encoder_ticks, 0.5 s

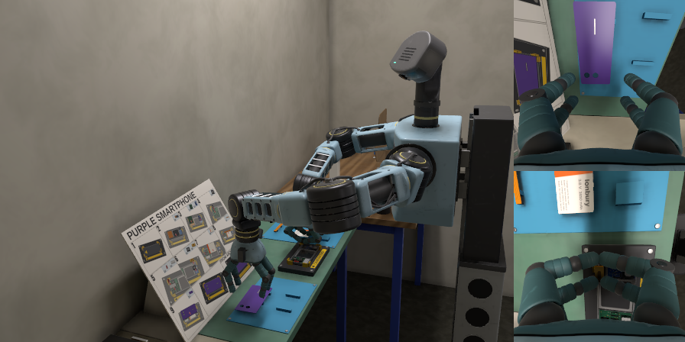R joints 80 12 -100 99 -111 97 91, 404 -36 836, 14 -30 -94, -99 1 -15, 0, tips 19 -7 108, 19 7 108, -19 9 110, -19 -9 109. L joints 106 74 -120 111 -91 75 -142, 427 343 873, 0 0 -100, -100 -4 0, 63, tips 19 40 131, 19 -40 131, -19 -40 131, -19 40 131. Torso joints 673. Base. Camera -43 1345 1512, 38 -88 -29, -92 -39 -4
2955,2189,905,3179,788,3151,3087,0,19,-7,108,19,7,108,-19,9,110,-19,-9,109,3253,2887,685,3312,1010,2896,438,63,19,40,131,19,-40,131,-19,-40,131,-19,40,131,673,0,0,2048

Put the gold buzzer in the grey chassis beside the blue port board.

2947,2192,901,3182,779,3138,3090,0,19,-7,108,19,6,107,-19,6,107,-19,-7,107,3253,2887,685,3312,1010,2896,438,64,19,40,131,19,-39,131,-19,-39,131,-19,39,131,673,0,0,2048
